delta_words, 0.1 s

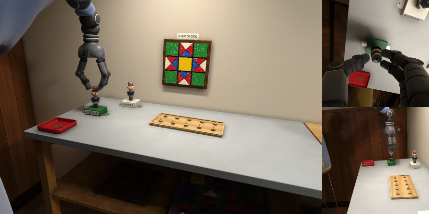R -280 203 903, 0 100 -1, 99 0 -11, 26, tips 0 -25 177, 15 23 178, -15 23 178. Camera 331, 1 31 95, 100 -3 0

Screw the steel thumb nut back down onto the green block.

R near 1 ccw 21t500500500i500501500m500500500
